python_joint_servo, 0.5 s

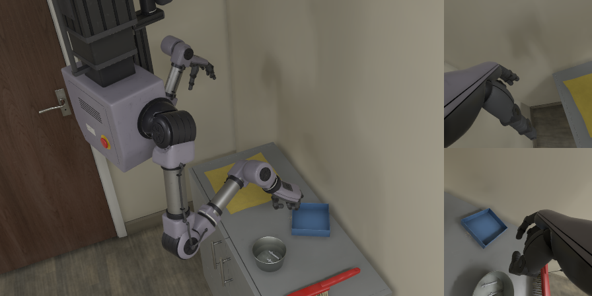R joints -19 12 128 -9 -80 39, 357 -355 207, 0 3 -100, 85 -53 -2, 14, tips 15 26 109, 23 67 110, 5 44 74, -11 40 66, -27 38 59. L joints 24 -2 122 -3 -109 -1, 508 263 383, 0 0 -100, -100 0 0, 96, tips 15 12 123, 26 -105 124, 5 -106 125, -16 -106 122, -40 -102 103. Torso joints 668. Base. Camera -546 -1180 1453, 48 62 -62, 75 -66 -7
right.servo_j([-0.330, 0.213, 2.237, -0.164, -1.388, 0.677])
right.gripper.move(0.014)
right.move_thumb(0.015, 0.026, 0.109)
right.move_index(0.023, 0.067, 0.110)
right.move_middle(0.005, 0.044, 0.074)
right.move_ring(-0.011, 0.040, 0.066)
right.move_little(-0.027, 0.038, 0.059)
left.servo_j([0.419, -0.042, 2.134, -0.044, -1.906, -0.023])
left.gripper.move(0.096)
left.move_thumb(0.015, 0.012, 0.123)
left.move_index(0.026, -0.105, 0.124)
left.move_middle(0.005, -0.106, 0.125)
left.move_ring(-0.016, -0.106, 0.122)
left.move_little(-0.040, -0.102, 0.103)
torso.move(0.668)
base.move(0.000, 0.000, 0.000)

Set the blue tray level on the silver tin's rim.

right.servo_j([-0.060, 0.030, 1.866, -0.519, -1.577, 1.199])
right.move_thumb(0.015, 0.027, 0.108)
right.move_index(0.022, 0.066, 0.110)
left.servo_j([0.419, -0.041, 2.134, -0.042, -1.907, -0.022])
